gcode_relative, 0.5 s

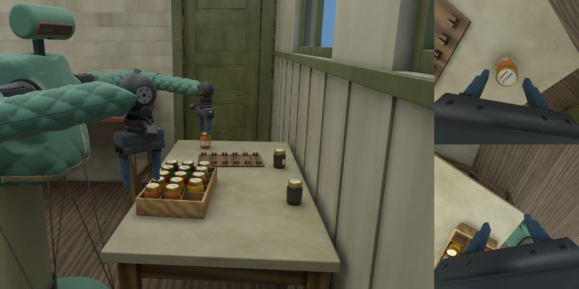R 597 -481 211, 0 1 -100, -64 -77 0, 70. L 576 561 96, -1 -1 -100, -59 81 0, 70. Base. Camera 893 -1302 526, -13 96 -26, 99 14 0

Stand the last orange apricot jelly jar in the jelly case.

T2 G91 G1 X-0.3 Y-0.1 Z-15.1
